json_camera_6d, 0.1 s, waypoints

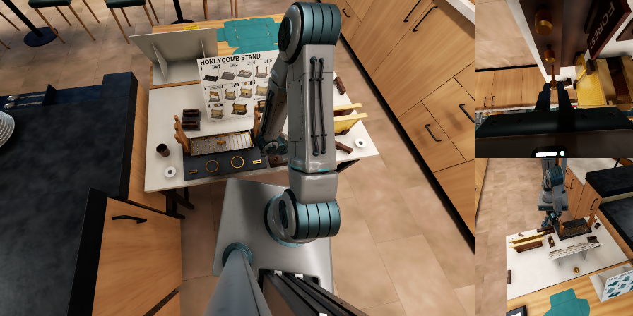R 276 -26 794, 75 14 64, -17 -90 40, 13. Base. Head 8 66. Camera 1598, 0 -41 -91
{"arm": {"position": [0.276, -0.026, 0.794], "rotation": [-0.636, 0.408, 0.655, -0.170, -0.902, 0.397], "gripper": 0.013}, "base": [0.000, 0.000, 0.000], "head": [0.139, 1.150]}

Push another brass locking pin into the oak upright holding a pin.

{"arm": {"position": [0.270, -0.043, 0.778], "rotation": [-0.642, 0.407, 0.650, -0.162, -0.900, 0.404], "gripper": 0.008}, "base": [0.000, 0.000, -0.001], "head": [0.137, 1.148]}
